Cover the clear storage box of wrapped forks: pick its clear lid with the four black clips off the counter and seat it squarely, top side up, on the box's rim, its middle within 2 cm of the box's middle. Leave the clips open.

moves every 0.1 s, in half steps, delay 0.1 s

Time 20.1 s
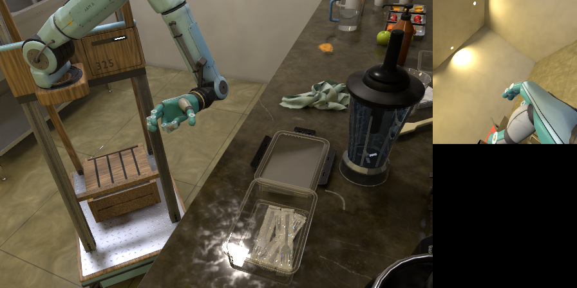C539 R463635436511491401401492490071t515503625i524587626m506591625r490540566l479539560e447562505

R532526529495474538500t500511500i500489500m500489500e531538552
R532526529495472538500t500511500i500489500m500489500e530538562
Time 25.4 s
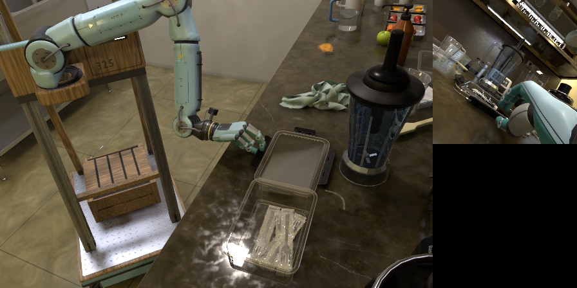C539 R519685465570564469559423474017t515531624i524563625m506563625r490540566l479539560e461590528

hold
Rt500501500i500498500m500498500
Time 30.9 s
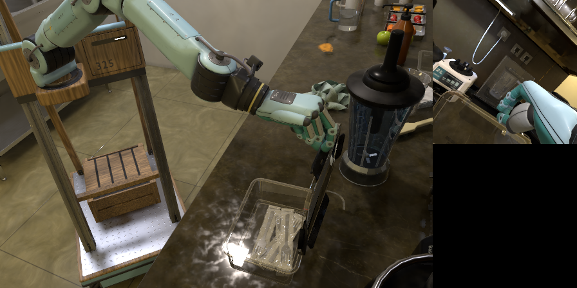C539 R540612380548585478577447464000t516538624i523551625m507551624r490543556l478542551e431562468

R499494506
hold
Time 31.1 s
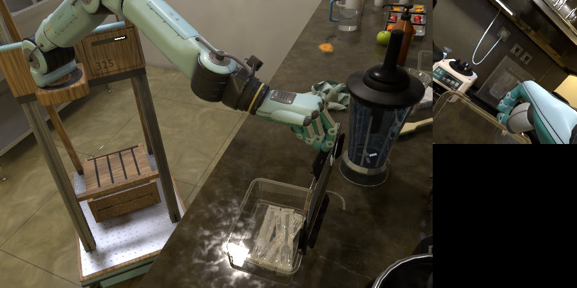C539 R540612380548585478577447464000t516538624i523551625m507551624r490543556l478542551e431562468

hold
hold
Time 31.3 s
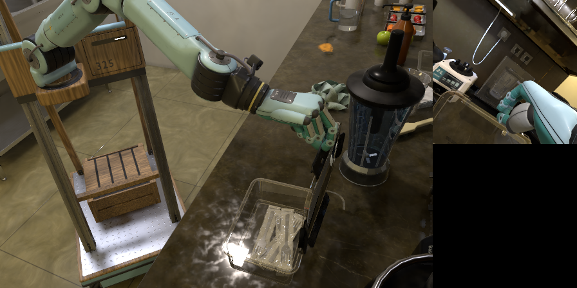C539 R540612381548585478577447464000t516538624i523551625m507551624r490543556l478542551e431562469

R498496501
hold
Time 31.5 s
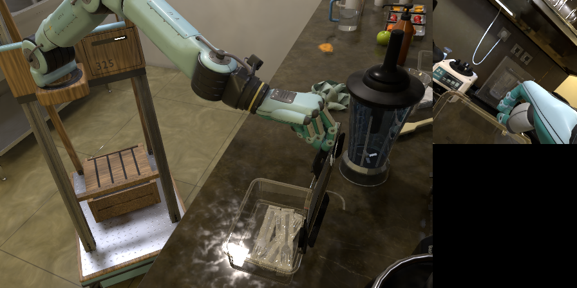C539 R540612381548585478577447464000t516538624i523551625m507551624r490543556l478542551e431562469

R497498499499498498500
R498508489499494496500
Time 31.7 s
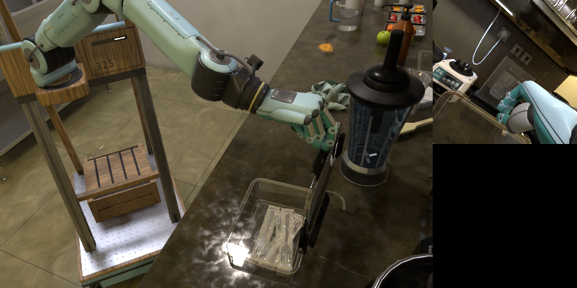C539 R540612381548585478577447465000t516538624i523551625m507551624r490543556l478542551e431562468

R496522476500490493500
R494546470499490491500
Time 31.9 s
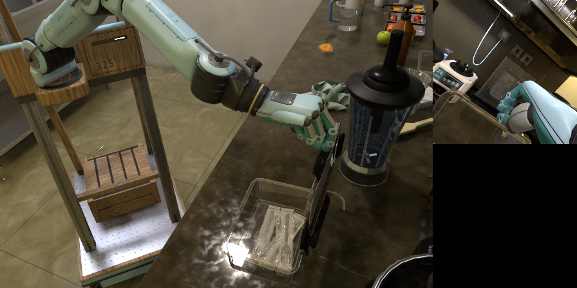C539 R540614379550584480577446467000t516538624i523551625m507551624r490543556l478542551e431564466

R487562475496490488500
R469566494495494486500
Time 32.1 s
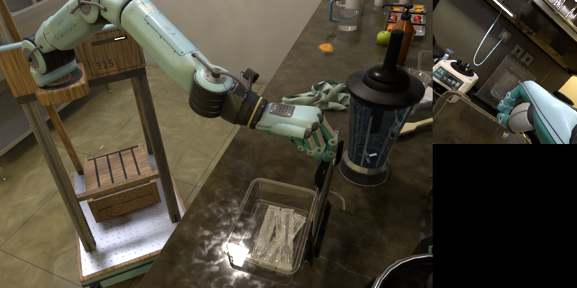C539 R540619376553582481577443470000t516538624i523551625m507551624r490543556l478542551e430568462

R445558511495498486500e479478495
R417540531496500488500e471446515
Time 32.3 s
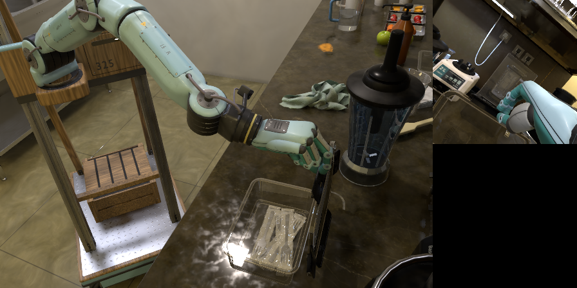C539 R536625376557580480574440471000t516538624i523551625m507551624r490543556l478542551e428567460

R397528544496500491500e467432526
R386530550496500491500e464434525
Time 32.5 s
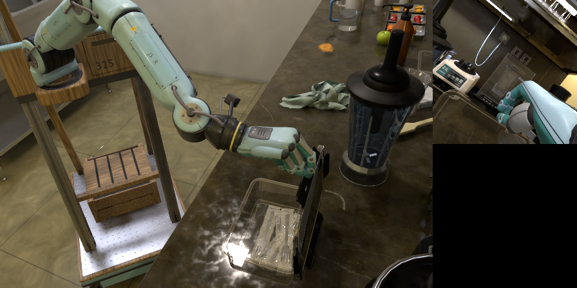C539 R528628380560578479572437472000t516538624i523551625m507551624r490543556l478542551e426561463

R383540552496498491500e466448518
R389558550496498491500
